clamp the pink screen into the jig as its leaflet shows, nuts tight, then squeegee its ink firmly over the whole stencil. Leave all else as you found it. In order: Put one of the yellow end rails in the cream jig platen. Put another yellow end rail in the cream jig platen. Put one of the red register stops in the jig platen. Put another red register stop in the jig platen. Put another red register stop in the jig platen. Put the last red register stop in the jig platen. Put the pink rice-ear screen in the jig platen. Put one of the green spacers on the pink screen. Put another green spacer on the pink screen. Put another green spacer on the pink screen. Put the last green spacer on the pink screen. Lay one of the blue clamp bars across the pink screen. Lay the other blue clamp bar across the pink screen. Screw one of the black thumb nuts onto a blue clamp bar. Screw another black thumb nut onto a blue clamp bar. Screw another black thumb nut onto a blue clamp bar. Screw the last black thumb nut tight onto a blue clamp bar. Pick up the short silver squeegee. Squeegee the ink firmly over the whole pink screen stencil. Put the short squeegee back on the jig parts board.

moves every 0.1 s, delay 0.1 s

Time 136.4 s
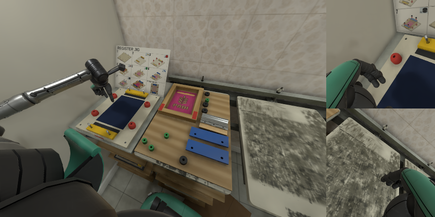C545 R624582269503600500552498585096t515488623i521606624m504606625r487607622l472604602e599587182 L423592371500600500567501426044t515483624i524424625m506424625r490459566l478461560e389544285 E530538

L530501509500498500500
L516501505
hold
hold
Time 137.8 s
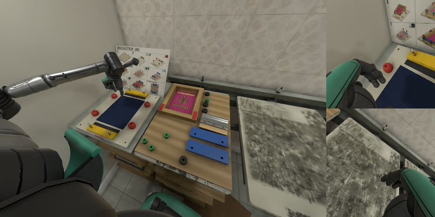C545 R624582269503600500552498585096t515488623i521606624m504606625r487607622l472604602e599587182 L433586378494600504568507427044t515483624i524424625m506424625r490459566l479461560e396536299 E530538

L515479516505502508500
L520479516505503507500e503500502
Re503500504 L525480515505503506500e503507504
L529483514505503505500e504512504
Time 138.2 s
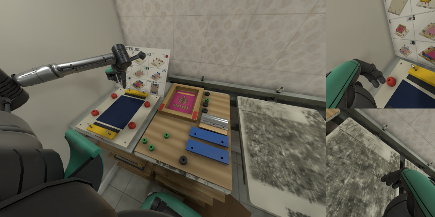C545 R624582269503600500552498585096t515488623i521606624m504606625r487607622l472604602e599587182 L438577383485598512564519426044t515483624i524424625m506424625r490459566l479461560e401531305 E530538

Re503495501 L534485514505502504500e506515507
L538489512504503502500e508516507
L535495509503502500500e504514503
L534501506502501498500e502516501
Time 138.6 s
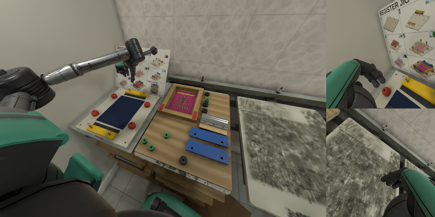C545 R624582269503600500552498585096t515488623i521606624m504606625r487607622l472604602e599587182 L451572388481597518560526425044t515483624i524424625m506424625r490459566l479461560e410537313 E530538

L531506503501499496500e501520499
L527511501499498495500e500523497
L521515499497497494500e498524494
L515519498496496494500e495524491
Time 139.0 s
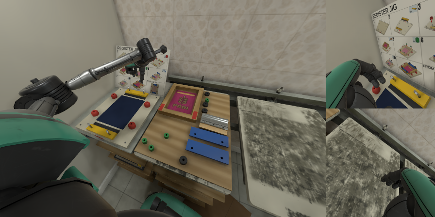C545 R624582269503600500552498585096t515488623i521606624m504606625r487607622l472604602e599587182 L462574388486597518563522426044t515483624i524424625m506424625r490459566l479461560e418546318 E530538

L508521497495494494500e491523488
L504523495495493494500e489522486
L499524495494492494500e487521484
L496523495494492495500e485519483
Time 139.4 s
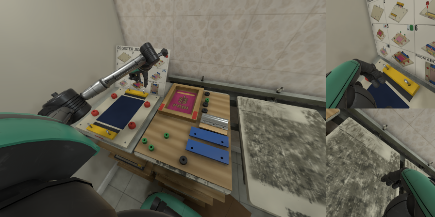C545 R624582269503600500552498585096t515488623i521606624m504606625r487607622l472604602e599587182 L465582385493599510570512430044t515483624i524424625m506424625r490459566l479461560e424558317 E530538

L494523494495493496500e484517483
L493520494495494496500e482513483
L494517496496495497500e481507484
L496512498497496498500e481503487
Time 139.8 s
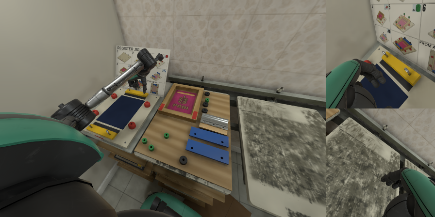C545 R624582269503600500552498585096t515488623i521606624m504606625r487607622l472604602e599587182 L462590382499600502577502436044t515483624i524424625m506424625r490459566l479461560e425567314 E530538

L499509499498497499500
hold
hold
hold
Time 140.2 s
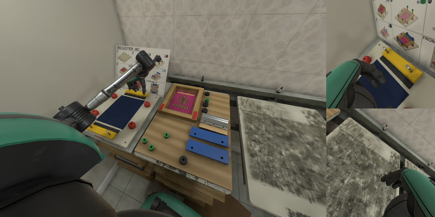C545 R624582269503600500552498585096t515488623i521606624m504606625r487607622l472604602e599587182 L461592382501600501579500439044t515483624i524424625m506424625r490459566l479461560e425569313 E530538

L501503500
L503503501
L510502503499498499500e487493496
L520502507498497498500e494489502
L533503511497494496500e504482511
L544505514495492495500e514479517
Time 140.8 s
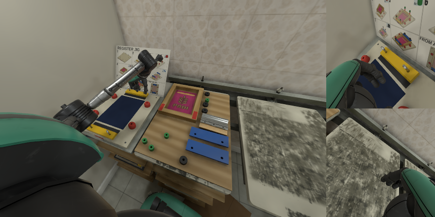C545 R624582269503600500552498585096t515488623i521606624m504606625r487607622l472604602e599587182 L465592383502600500580498440044t515483624i524424625m506424625r490459566l479461560e428567315 E530538

L553505517495490494500e525481518
L557504519495489493500e534486515
L559504519496489492500e540490511
L556507519497490492500e539492507
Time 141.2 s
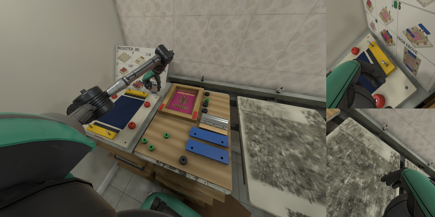C545 R624582269503600500552498585096t515488623i521606624m504606625r487607622l472604602e599587182 L484592388510599494587488452044t515483624i524424625m506424625r490459566l479461560e445560323 E530538

L542518515498493494500
L526528511499496496500
L512532507500498498500
L505528504
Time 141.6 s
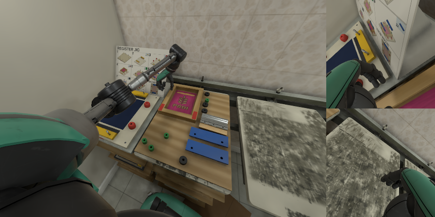C545 R624582269503600500552498585096t515488623i521606624m504606625r487607622l472604602e599587182 L501598392518598491590480462044t515483624i524424625m506424625r490459566l479461560e464558325 E530538

L502519503
hold
hold
hold
